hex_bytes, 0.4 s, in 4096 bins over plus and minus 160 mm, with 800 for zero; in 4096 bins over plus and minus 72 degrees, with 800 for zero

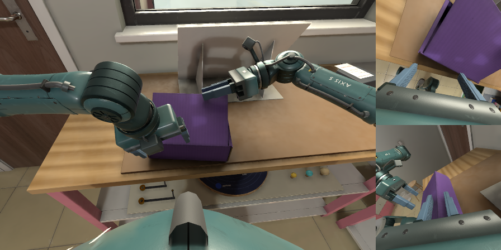R 52 269 384, -94 33 -5, 4 26 96, 27. L -56 321 245, 19 93 31, 94 -26 22, 100. Base. Head 0 46. Camera 427, 0 72 70, 100 0 0

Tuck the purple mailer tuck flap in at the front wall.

800800800800800800C136F99C29478BE99F9EF170800800800800800
